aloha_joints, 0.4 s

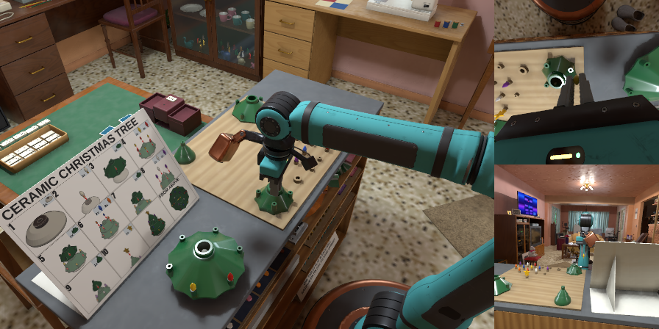R joints 6 -21 117 -1 84 -6, 437 -45 124, 0 -1 -100, 0 100 -1, 11. Camera 227 590 812, 31 -67 -67, -91 -41 -1
[0.113, -0.368, 2.045, -0.011, 1.468, -0.112, 0.10]

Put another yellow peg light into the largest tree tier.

[-0.173, -0.329, 2.011, 0.002, 1.461, 0.174, 0.08]
